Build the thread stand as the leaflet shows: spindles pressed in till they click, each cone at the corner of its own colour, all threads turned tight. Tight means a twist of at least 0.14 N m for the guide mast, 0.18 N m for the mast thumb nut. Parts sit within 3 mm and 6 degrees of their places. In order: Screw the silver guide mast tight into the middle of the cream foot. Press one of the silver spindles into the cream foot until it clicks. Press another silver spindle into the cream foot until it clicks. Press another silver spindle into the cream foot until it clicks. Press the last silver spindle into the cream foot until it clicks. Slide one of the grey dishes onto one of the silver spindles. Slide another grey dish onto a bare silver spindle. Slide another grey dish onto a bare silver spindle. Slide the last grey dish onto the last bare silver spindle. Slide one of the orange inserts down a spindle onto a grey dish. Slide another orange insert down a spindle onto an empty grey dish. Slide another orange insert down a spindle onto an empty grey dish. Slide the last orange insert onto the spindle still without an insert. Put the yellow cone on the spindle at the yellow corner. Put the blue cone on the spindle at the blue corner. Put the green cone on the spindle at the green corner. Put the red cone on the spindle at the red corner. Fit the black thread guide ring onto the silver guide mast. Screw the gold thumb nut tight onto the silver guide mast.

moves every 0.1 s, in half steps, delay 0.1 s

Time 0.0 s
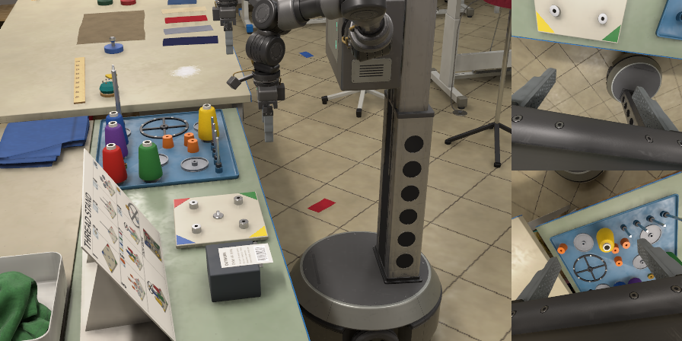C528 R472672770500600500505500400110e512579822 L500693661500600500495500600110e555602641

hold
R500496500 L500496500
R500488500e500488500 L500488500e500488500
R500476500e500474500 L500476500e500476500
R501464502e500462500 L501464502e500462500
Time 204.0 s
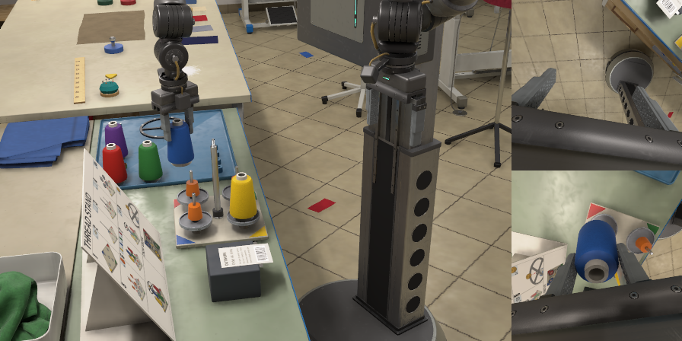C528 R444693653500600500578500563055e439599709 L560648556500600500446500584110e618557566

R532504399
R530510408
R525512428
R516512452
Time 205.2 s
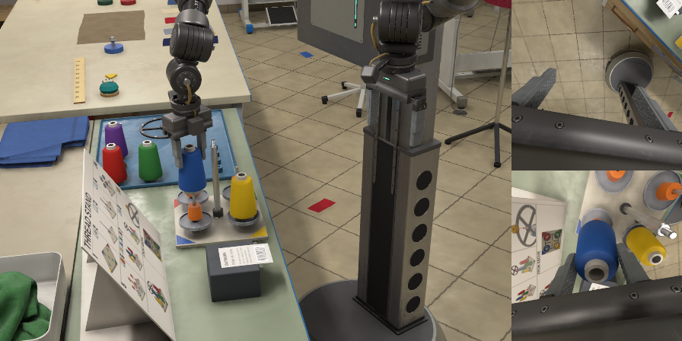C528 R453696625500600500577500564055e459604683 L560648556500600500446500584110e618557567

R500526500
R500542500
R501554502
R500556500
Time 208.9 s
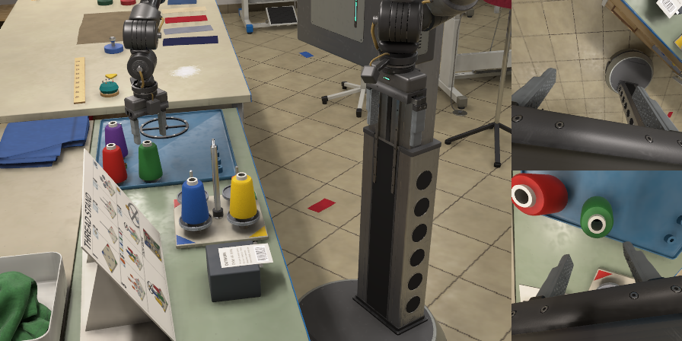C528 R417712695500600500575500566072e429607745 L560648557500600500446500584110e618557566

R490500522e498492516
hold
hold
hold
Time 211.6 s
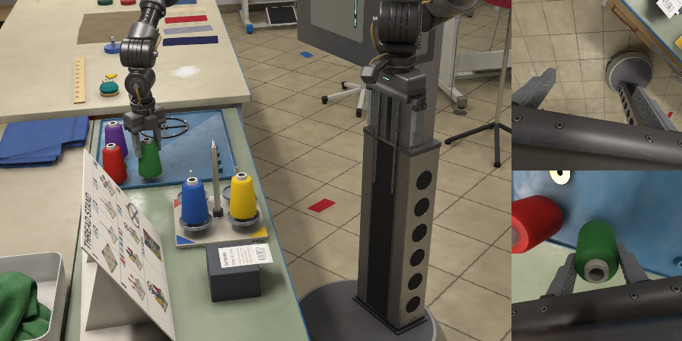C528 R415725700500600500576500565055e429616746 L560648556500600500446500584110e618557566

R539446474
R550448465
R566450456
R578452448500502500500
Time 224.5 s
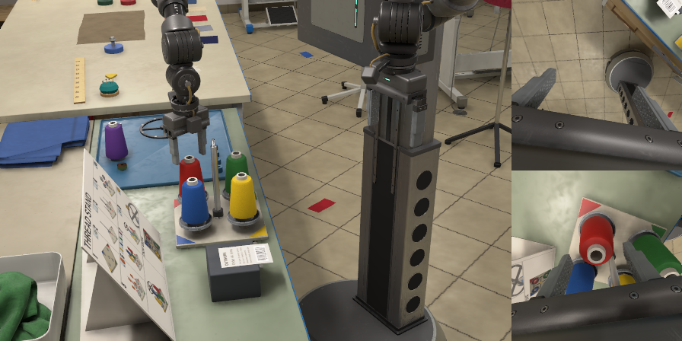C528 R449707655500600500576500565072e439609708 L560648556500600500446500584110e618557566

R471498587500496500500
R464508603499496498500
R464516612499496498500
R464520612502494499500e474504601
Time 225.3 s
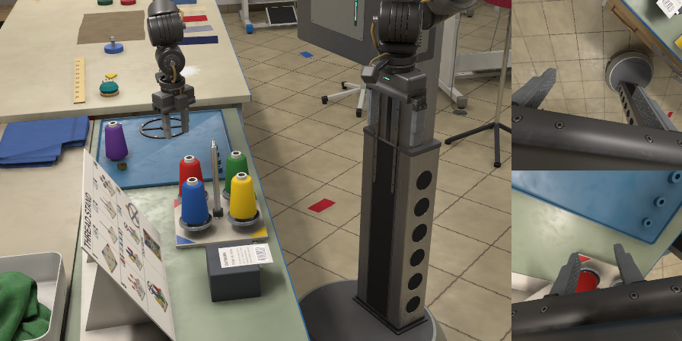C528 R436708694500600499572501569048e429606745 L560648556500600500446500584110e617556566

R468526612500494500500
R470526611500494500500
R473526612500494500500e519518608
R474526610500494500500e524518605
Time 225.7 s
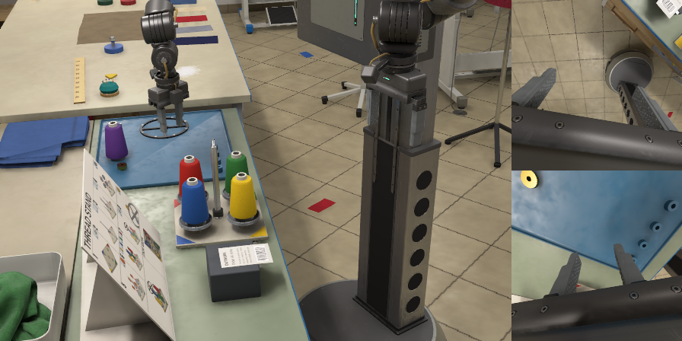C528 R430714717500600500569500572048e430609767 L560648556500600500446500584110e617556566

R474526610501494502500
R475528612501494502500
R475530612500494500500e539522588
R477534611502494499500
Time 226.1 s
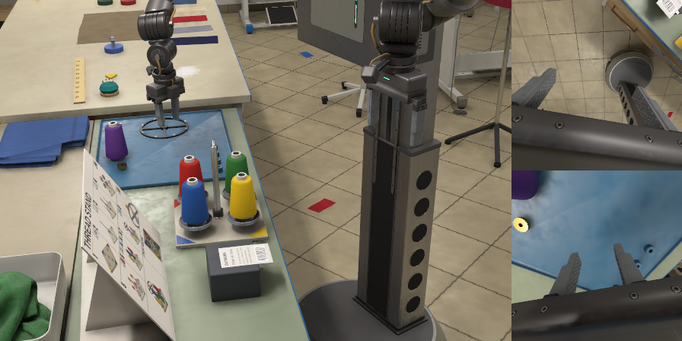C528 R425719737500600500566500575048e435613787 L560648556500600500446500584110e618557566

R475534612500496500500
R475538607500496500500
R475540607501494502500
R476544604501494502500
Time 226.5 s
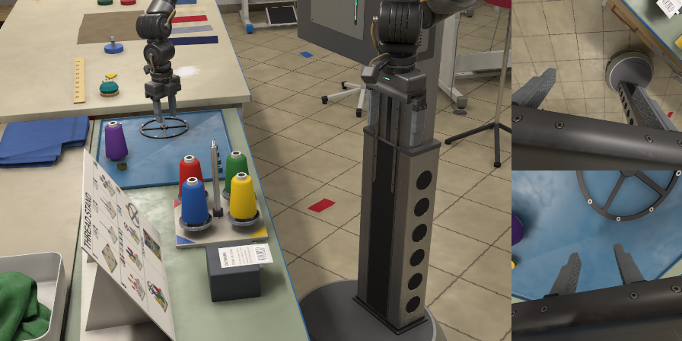C528 R420727762500600500563500578048e443616801 L560648556500600500446500584110e617556566

R475544598
R478542588500496500500
R484534568
R488524547
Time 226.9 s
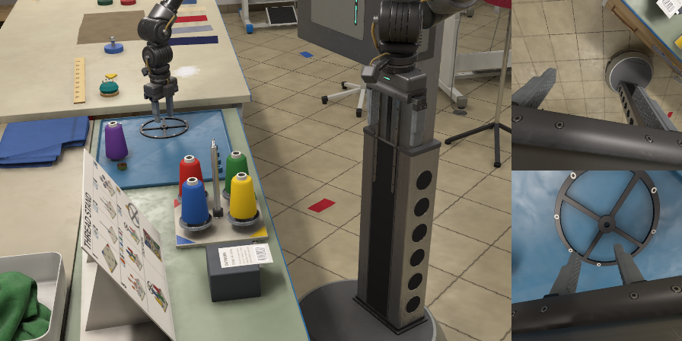C528 R415735780500600500561500580048e447620807 L560648557500600500446500584110e617556566

R493512523
R499504507
hold
hold
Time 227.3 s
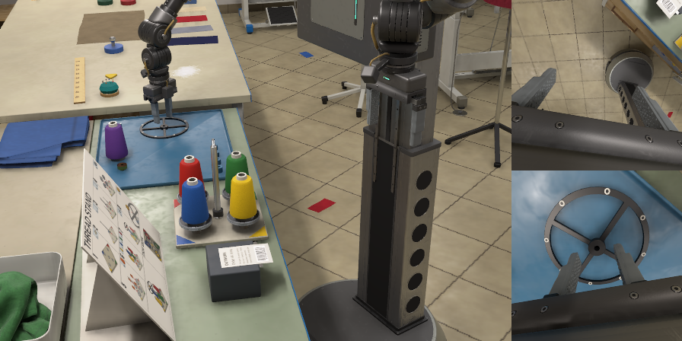C528 R413739789500600500559500580048e448621807 L560648556500600500446500584110e617556566

R500514500
R502528499
R502534499
R500528500
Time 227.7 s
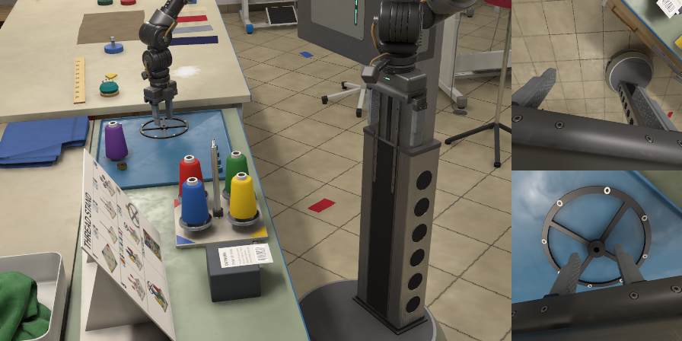C528 R414742789500600500560500580048e447623806 L560648556500600500446500584110e617556566

R500520500
R500512500
hold
hold
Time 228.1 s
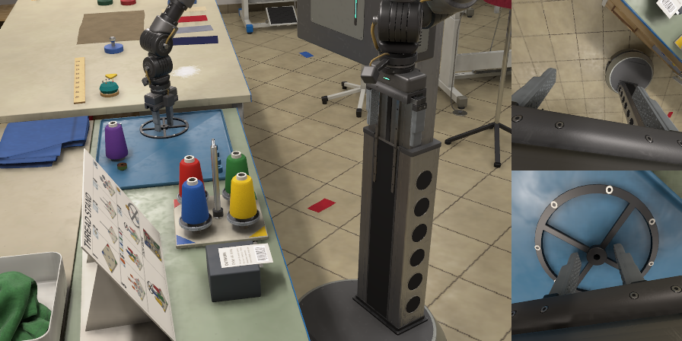C528 R413746788500600500560500580048e446626804 L560648556500600500446500584110e617556566

R500500500500500500460
R500500500500500500460
R500500500500500500460
R500500500500500500463
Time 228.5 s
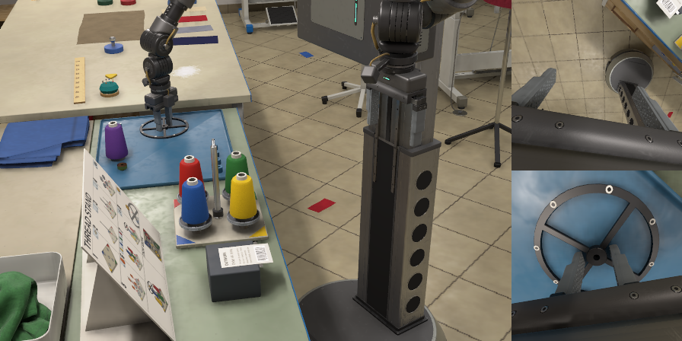C528 R413747788500600500560500580032e446626804 L560648556500600500446500584110e617556566

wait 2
R502496499
R503486492
R505474482
R515462454
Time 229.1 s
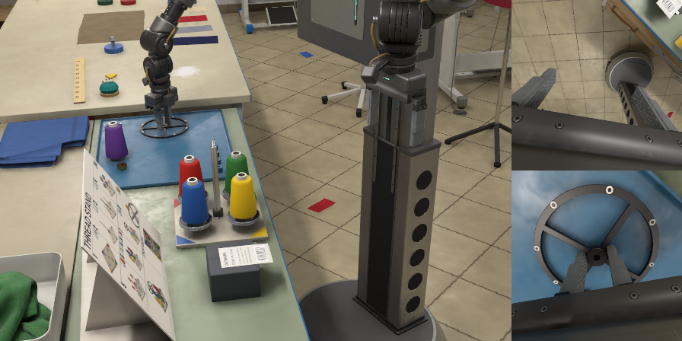C528 R414746788500600500560500580030e447625805 L560648556500600500446500584110e617556566

R522456427
R528454409
R531454401500498500500
R532454399
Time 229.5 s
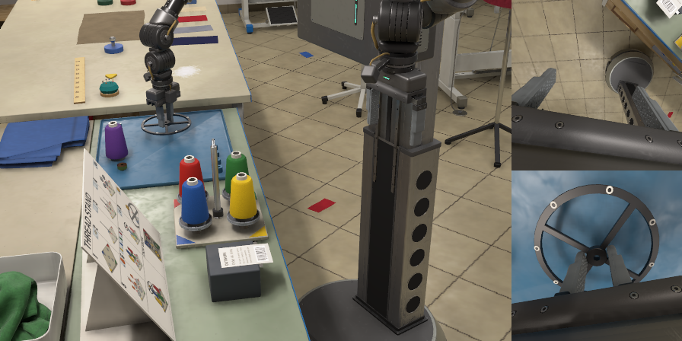C528 R417738778500600500560500580030e446621805 L560648557500600500446500584110e617556566

R533454400
R533454400
R533454400e468486446
R535454400e466486436
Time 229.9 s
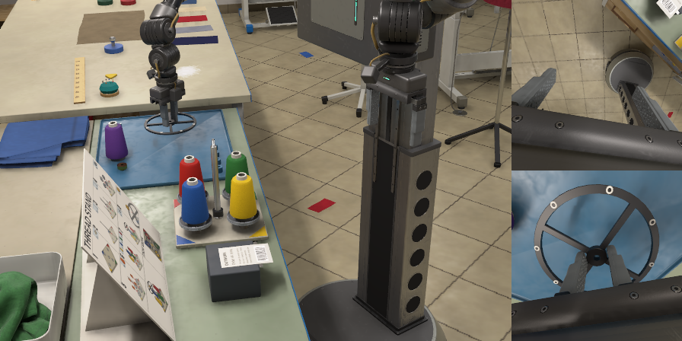C528 R424727754499600500559500581030e442619799 L560648556500600500446500584110e617556566

R533454400e467486436
R535452400e468486427
R534452404e470484421
R534450404e472480416
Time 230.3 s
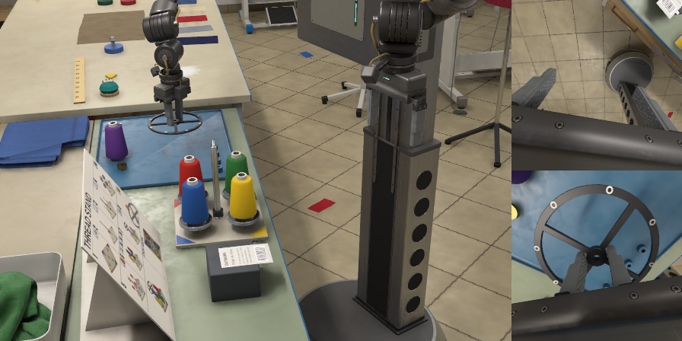C528 R431718734499600500559500581030e435616785 L560648556500600500446500584110e617556566

R536450403e475476413
R536448403
R536446403
R537446405e489458400
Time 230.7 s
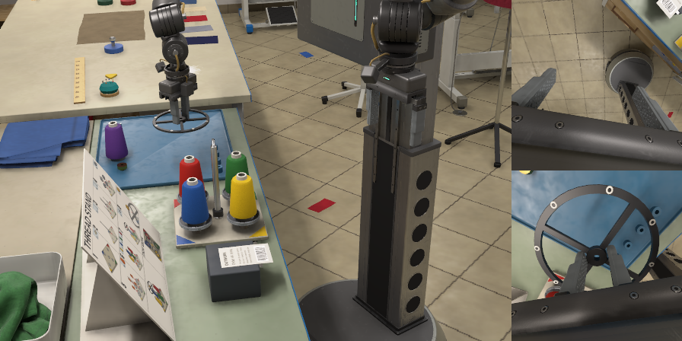C528 R438707714499600500559500581030e430612768 L560648556500600500446500584110e617556566

R538448407e496448397
R537446405500498500500e502448396
R538450407e509448400
R538446402e518440396
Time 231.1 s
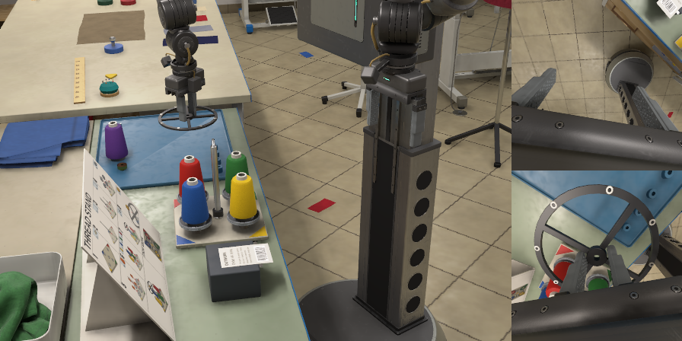C528 R446697695500600500559500581030e429603747 L560648556500600500446500584110e617557566

R541454404e524452400
R540458402e527468407
R540464397e535472401
R542476396e544466397
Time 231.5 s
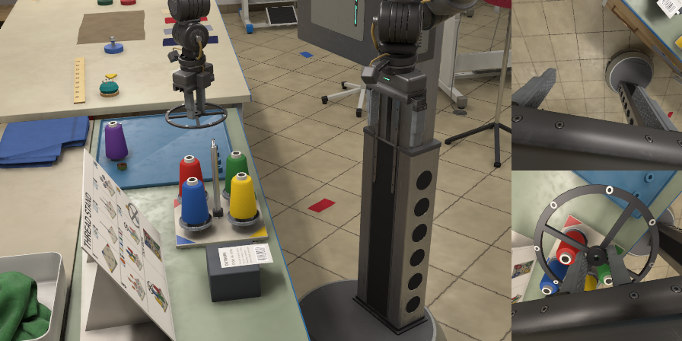C528 R454687674500600500558500581030e433593726 L560648556500600500446500584110e617556566

R540488397e549474402
R536496399e549492408
R533506407e545512419
R524512430e535514441
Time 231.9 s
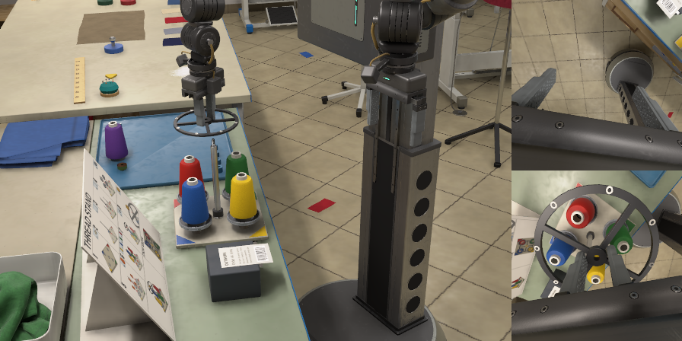C528 R462683653500600501558500581030e443588705 L560648556500600500446500584110e617556566

R517514453
R507508477
hold
hold
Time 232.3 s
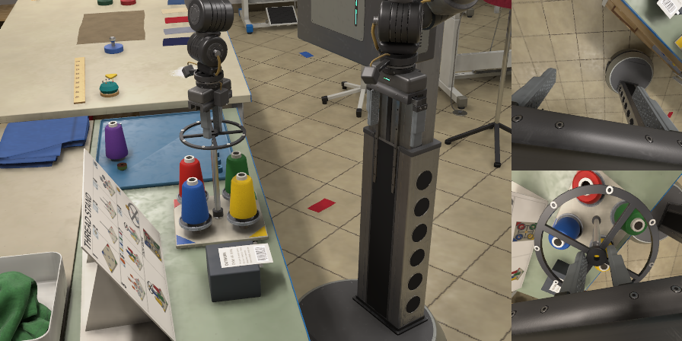C528 R466686642500600501558500581030e449591695 L560648556500600500446500584110e617556566

hold
hold
hold
R498504501
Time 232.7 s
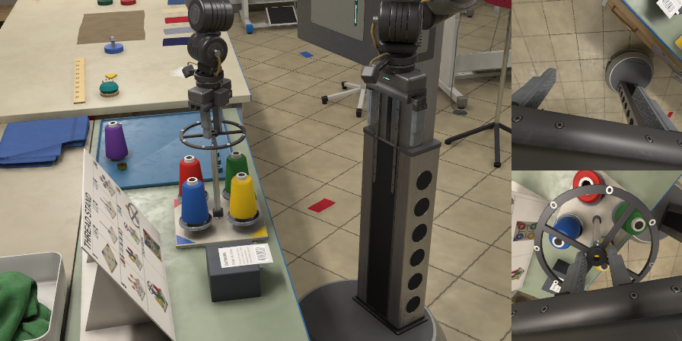C528 R466686642500600500558500581030e449591695 L560648556500600500446500584110e617556566

R499508503
R499516503
R501522502
R500524500
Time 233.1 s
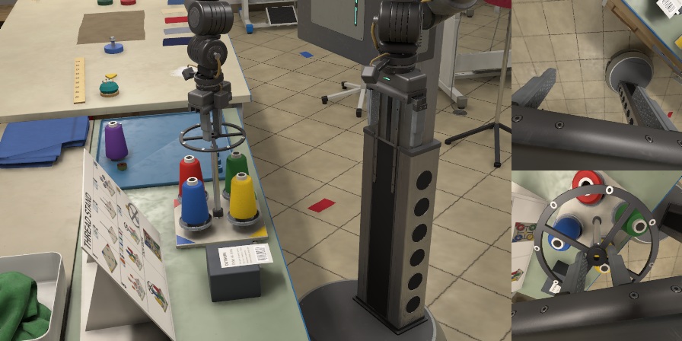C528 R466688642500600500558500581030e449592695 L560648556500600500446500584110e617556566

R500522500
R500518500
R500512500500498500518
hold
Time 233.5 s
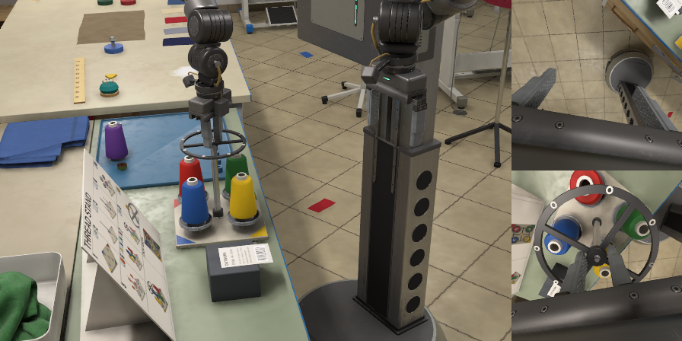C528 R466692642500600500558500581030e449596694 L560648556500600500446500584110e617556566

R501500502
hold
hold
hold
R500476500
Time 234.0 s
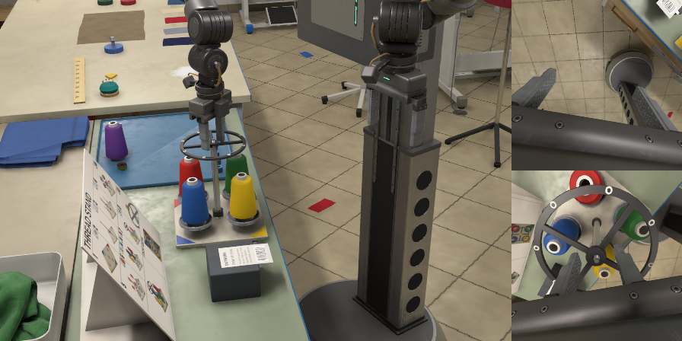C528 R466693642500600500558500582048e449596694 L560648556500600500446500584110e617556566

R497452503500498500500
R487438515500488500500
R473440529500480500500
R460454544500474500500
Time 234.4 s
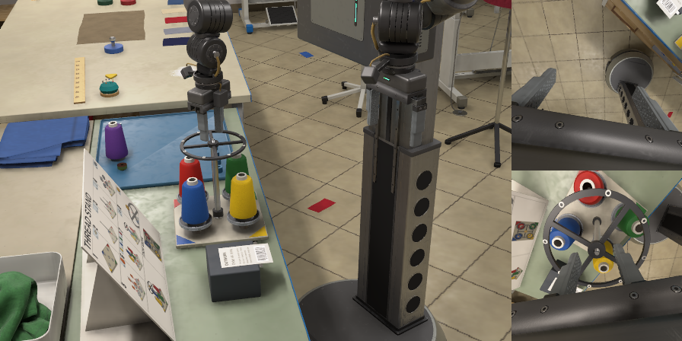C528 R466687642500600500557500582048e448591696 L560648556500600500446500584110e617556566

R449472553499470498500e473466558
R441496559499466498500e470480561
R437516560500464500500
R441532559500462500500
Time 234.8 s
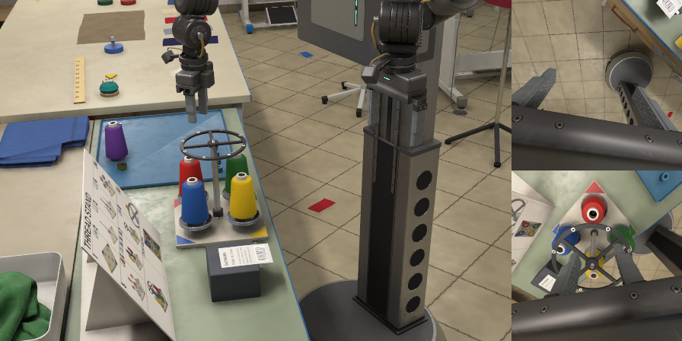C528 R455679653500600500536500593048e443584708 L560648556500600500446500584110e617556566

R444538557500462500500
R447542554500462500500
R447542549500462500500
R449544549501462502500
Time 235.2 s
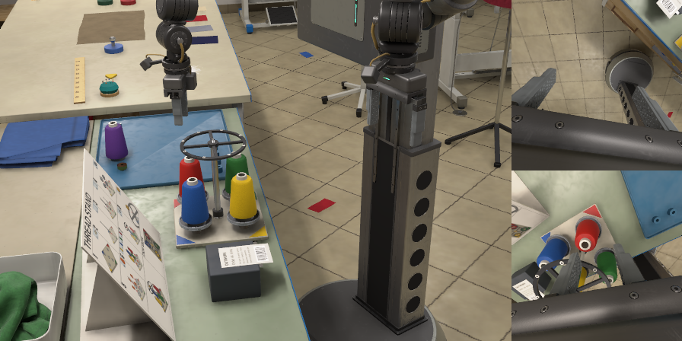C528 R444686665500600500510500600048e437587719 L560648556500600500446500584110e617556566

R451546548501462502500
R453546547500462500500e488514532
R452544545500462500500e485528535
R454544544500460500500e484540538
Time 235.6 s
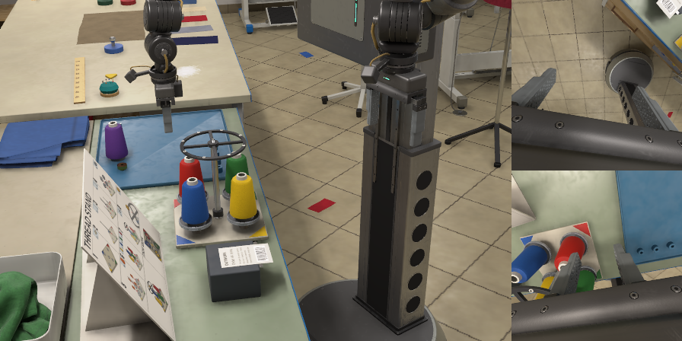C528 R433695675500600500483500598048e434591726 L560648556500600500446500584110e617556566

R455546546500460500500e485546540
R453548547498460501500e488544538
R453546547498462501500e489544544
R453546547500462500500e489546540
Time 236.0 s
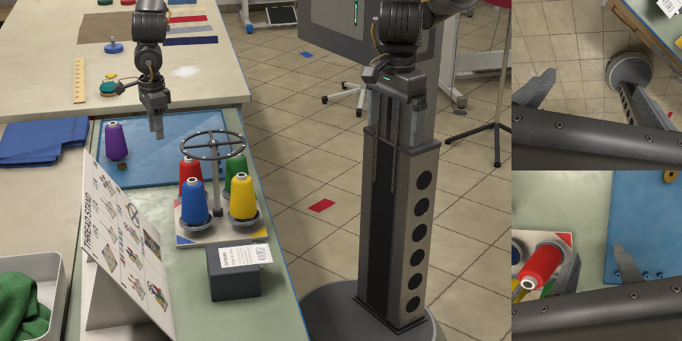C528 R424705684500600500456500590048e431600734 L560648556500600500446500584110e617556566

R453546547500462500500
R451546548501462502500e494540527
R452550550501462502500e496542526
R449550549498460501500e498540525
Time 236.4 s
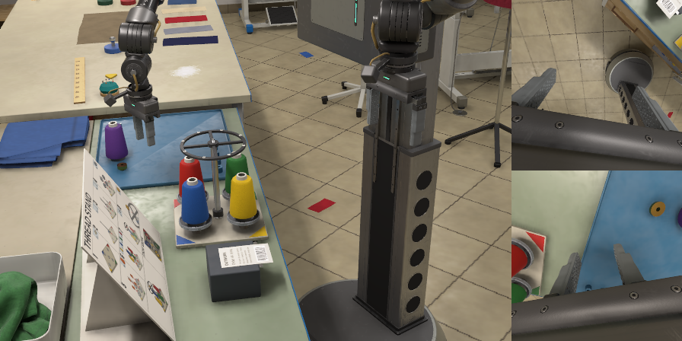C528 R414715694501600500433500574048e429608741 L560648556500600500446500584110e617556566

R447550549498460501500e501538522
R447552554500462500500e504546518
R446556556501462502500e505552515
R444554555498464501500e505554511
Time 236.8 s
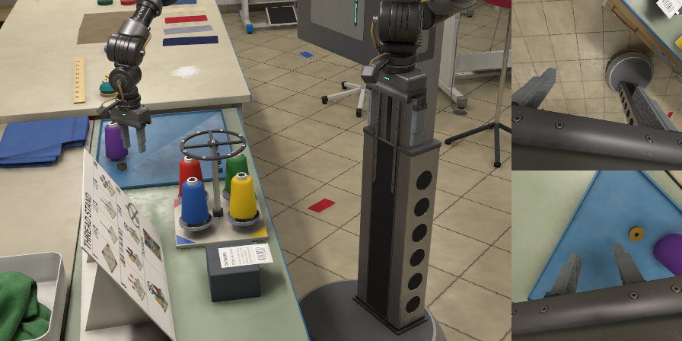C528 R403725704501600500415501553048e429617745 L560648556500600500446500584110e617556566

R446552552498468501500e507550501
R457540541501476502500e508542492
R471528528501482502500e508532492
R485514515
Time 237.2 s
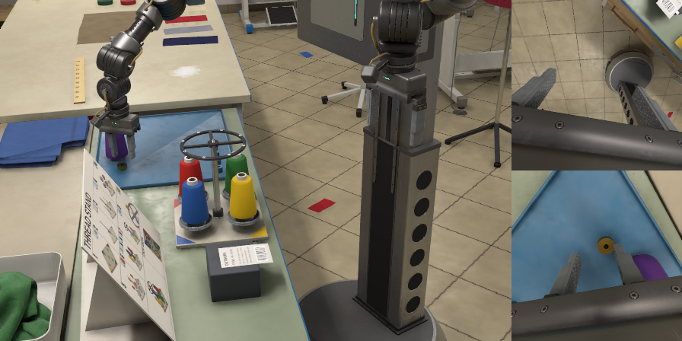C528 R392736715501600500405501533048e431627745 L560648556500600500446500584110e617556566

hold
hold
hold
R500518500
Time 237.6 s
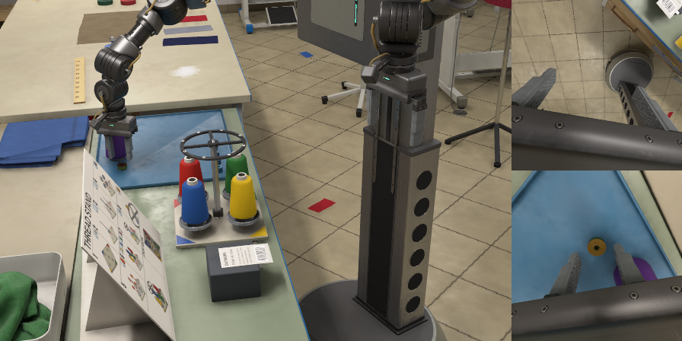C528 R391737717500600500404500529048e431630745 L560648556500600500446500584110e617556566

R500534500
R502540499
R500530500
R502522499
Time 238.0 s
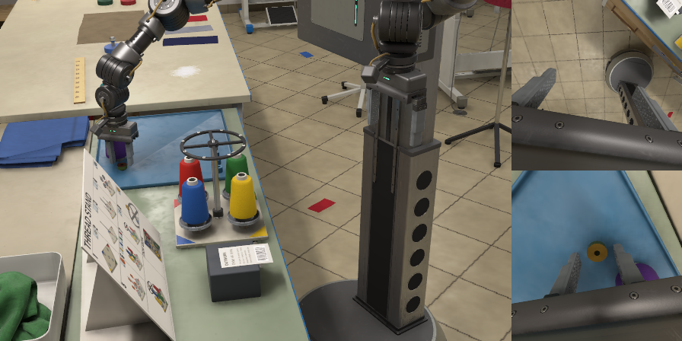C528 R391743716500600500404500529048e433634742 L560648556500600500446500584110e617556566

R500512500
R498504501
hold
hold
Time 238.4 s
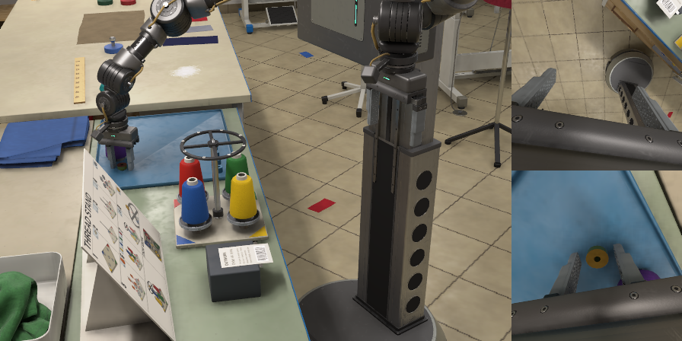C528 R391746716500600500404500529048e434637740 L560648556500600500446500584110e617556566

R500500500500500500460
R500500500500500500460
R500500500500500500460
R500500500500500500460
hold
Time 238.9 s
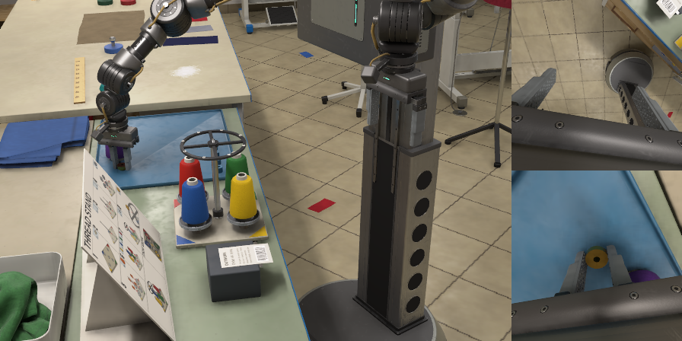C528 R391746716500600500404500529030e434637740 L560648556500600500446500584110e617556566

hold
R502488499
R507468495500498500500
R517448484
R534434468500496500500
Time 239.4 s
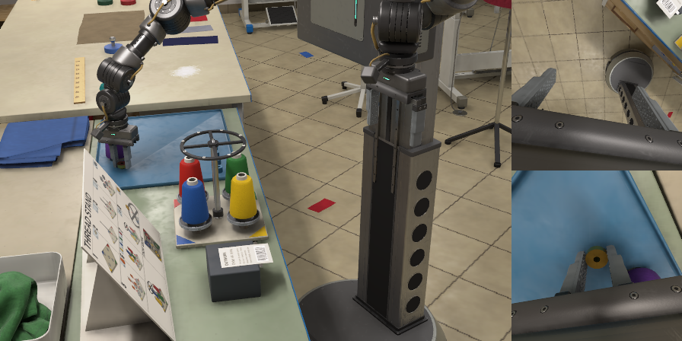C528 R391743716500600500404500529029e433634742 L560648556500600500446500584110e617556566

R548426450500496500500
R560424439500496500500
R566428432499496498500
R568432431501494497500
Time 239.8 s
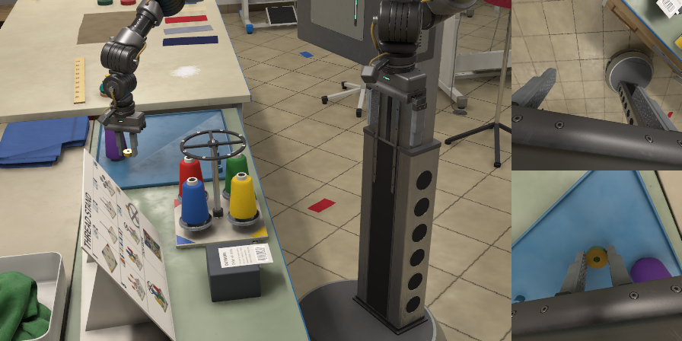C528 R400729707499600500403499526029e430622747 L560648557500600500446500584110e617556566

R568432431501494497500
R569434428500494500500
R570434430500494500500
R570434430500494500500
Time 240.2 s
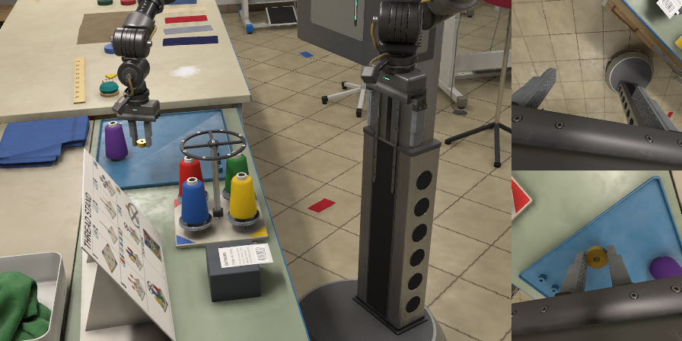C528 R414715693500600500402500522029e429614743 L560648556500600500446500584110e617556566

R570434430501492497500
R570434430501494497500e510456443
R570432430499494498500
R571434432500494500500
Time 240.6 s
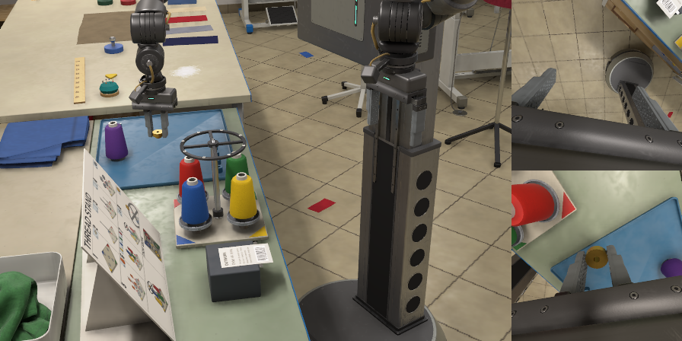C528 R426703680500600500402500518029e430606733 L560648556500600500446500584110e617556566

R572438431500494500500e524448430
R574442430502494499500e532444423
R577452427500494500500e534458424
R581468425499494498500e540474421
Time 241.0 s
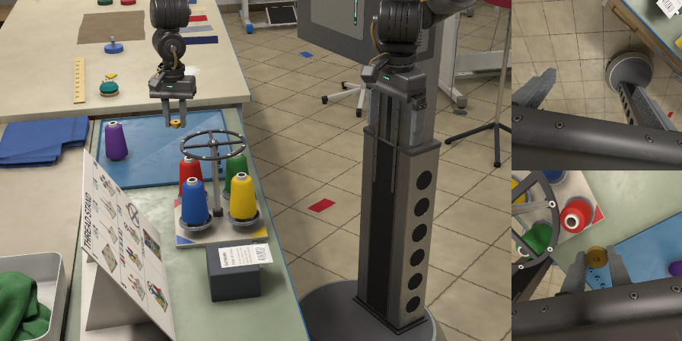C528 R441690666499600500401500514029e435595719 L560648556500600500446500584110e617556566

R580482423499494498500e548470416
R578496429e551484417
R565504439500496500500
R550508454
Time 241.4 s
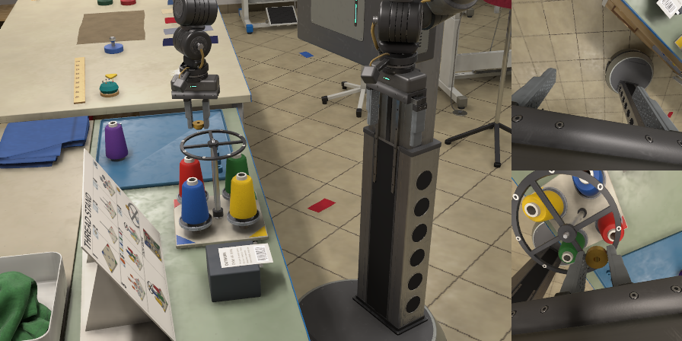C528 R459684649500600500400500510029e444590703 L560648556500600500446500584110e617556566

R527506473
R511504491
hold
hold
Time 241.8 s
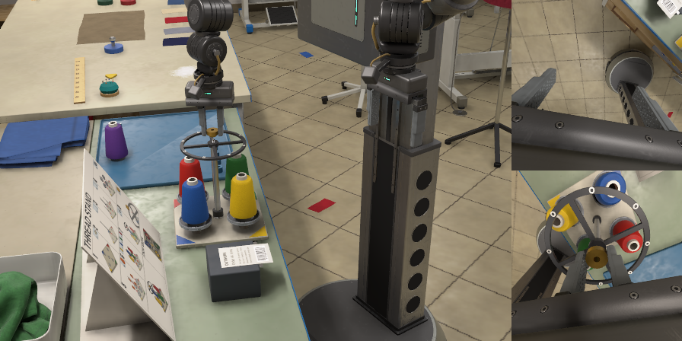C528 R466686642500600500400500509029e449591695 L560648556500600500446500584110e617556566

hold
R500502500
R500506500
R500512500
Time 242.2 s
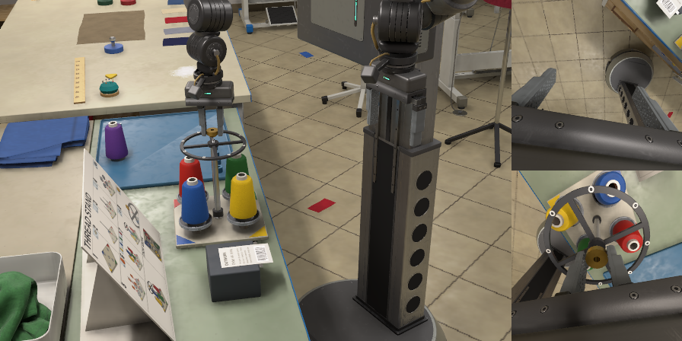C528 R466686642500600500400500509029e449592695 L560648556500600500446500584110e617556566

R498516501
R498514501
R500508500500506500500
R500502500500540500500
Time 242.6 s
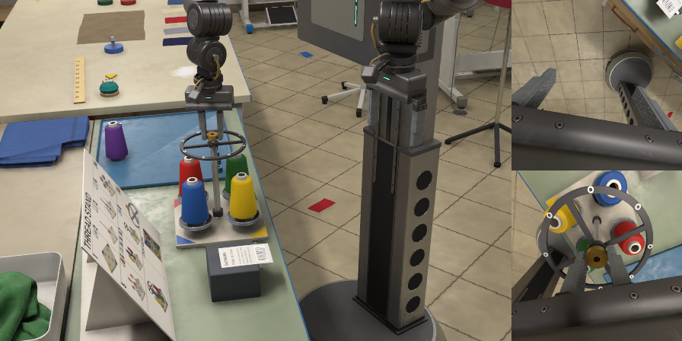C528 R466689642501600500400501509029e449594695 L560648556500600500446500584110e617556566

R498502501500580500500
R498502501500600500500e498506501
R498502501500604500500
R500502500501606502500e503498497
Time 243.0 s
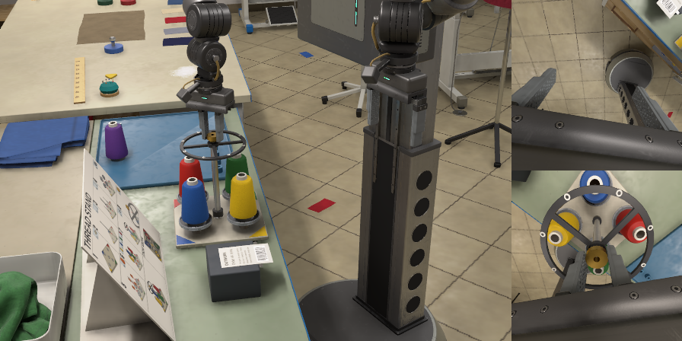C528 R466689642501600500414501552029e448596695 L560648556500600500446500584110e617556566

R498502501500604500500e505494496
R498502501500604500500
R498502501500604500500e500500500
R500502500500606500500
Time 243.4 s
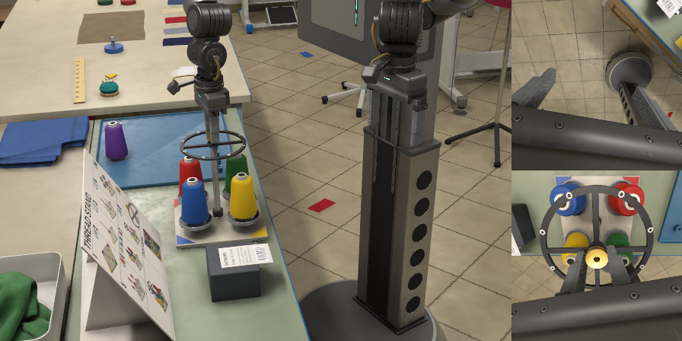C528 R466689642500600500472500596029e448596696 L560648556500600500446500584110e617556566

R500502500500604500500e503498497
R498502501500604500500
R500502500500604500500e503498497
R500502500500604500500e502494499
